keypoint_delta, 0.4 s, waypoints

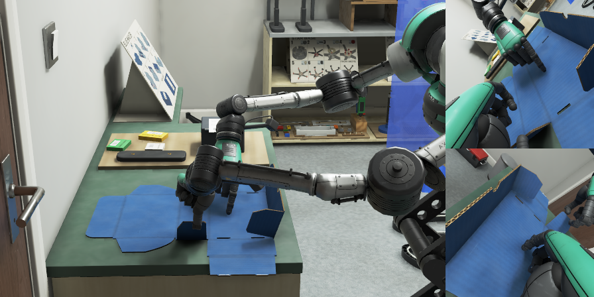R 9 668 1457, -12 99 -1, 1 -1 -100, 69, tips 16 -11 122, 15 102 125, 7 44 74, -10 40 66, -21 39 60. L -58 625 1273, -21 96 19, -1 19 -98, 24, tips 15 -21 105, 16 -76 107, 6 -43 74, -10 -40 66, -22 -39 60. Base. Camera 682, 0 35 94, 100 1 0

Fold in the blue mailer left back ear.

R499522501504498493503503522t501503500i503490502m500500500r500500500l500500500 L499500549502501498502499506t500502501i500500500m500499500r500500500l500500499 B500500500
